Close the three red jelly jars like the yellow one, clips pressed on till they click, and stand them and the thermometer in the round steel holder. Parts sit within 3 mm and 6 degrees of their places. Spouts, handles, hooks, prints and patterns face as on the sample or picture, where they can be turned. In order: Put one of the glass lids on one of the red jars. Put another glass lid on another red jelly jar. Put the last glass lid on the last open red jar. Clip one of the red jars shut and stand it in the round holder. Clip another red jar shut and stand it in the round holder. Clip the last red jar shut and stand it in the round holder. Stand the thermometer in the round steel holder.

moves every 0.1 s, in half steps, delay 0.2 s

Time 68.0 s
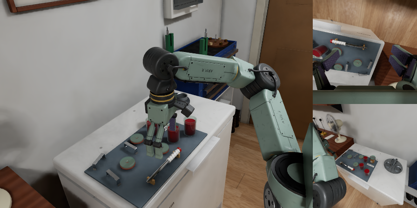C530 R503612391500600500458500409120e579584426

hold
B500499500
B501495500
B502490500
B504485500
B505481500
B506477500
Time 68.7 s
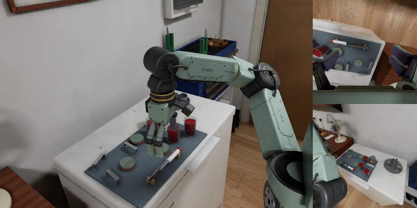C530 R503612393500600500458500409120e580584428

B506473500
B507469500
B508465500
B509463500
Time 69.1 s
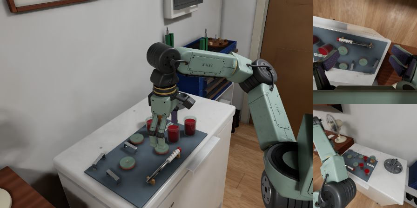C530 R505612403500600500458500409120e582584437

B509460500
B509459500
B510457500
B510456500
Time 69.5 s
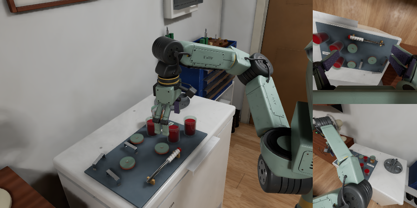C530 R508612418500600500458500409120e585584453

B510455500
B510456500
B510457500
B510458500
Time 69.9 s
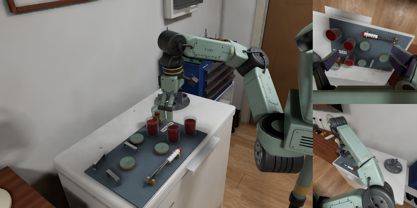C530 R513612437500600500458500409120e589584472

B510460500
B509463500
B508465500
B507468500
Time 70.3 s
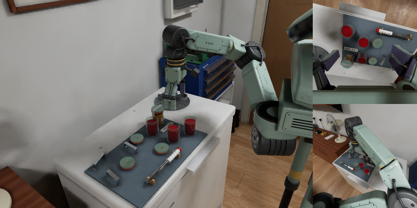C530 R516612455500600500458500409120e593584490

B506472500
B506476500
B505480500
B504485499
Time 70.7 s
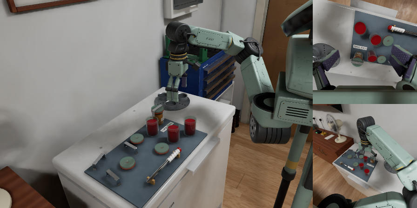C530 R519612469500600500458500409120e596584504

B502490500
B501494500
hold
hold
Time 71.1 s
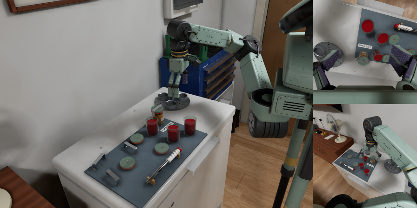C530 R521612476500600500458500409120e598584511

hold
hold
hold
R493494494500502500460
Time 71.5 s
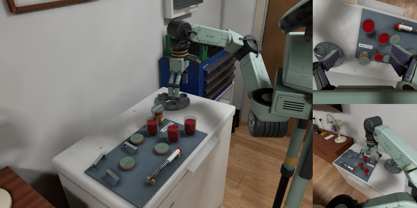C530 R521612476500600500458500409120e598584511

R484490483500504500460
R462504463500510500460
R443522443500514500460e432490492
R431536434500516500464e415502493
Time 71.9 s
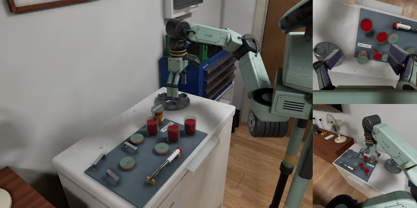C530 R517611473500600500454500411106e593581510

R430542431500518500500e404516495
R430544429499520502500e401522490
R430546431499518502500e407518483
R428548431499518502500e404528480
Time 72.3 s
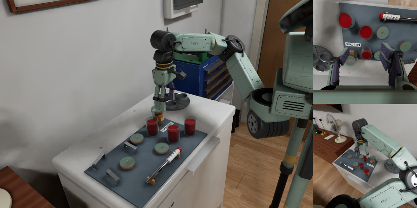C530 R504618460501600500445501417074e579582508

R430548431499518502500e406526472
R430550431499520502500
R430550431499520502500
R432550432499518502500e420526460
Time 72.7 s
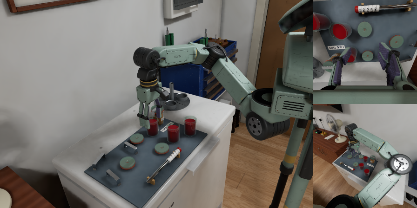C530 R490629445501600500434501425070e558587504

R433554434499518502500e417544461
R433558434499518502500e423540456
R436558439499518502500
R452548454499514502500
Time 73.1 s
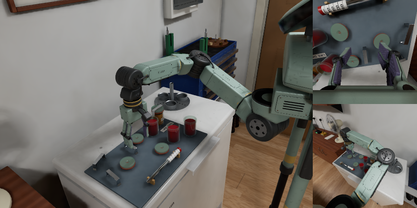C530 R475640431501600500424501435070e541592494

R469538471499510502500
R485520488
hold
hold
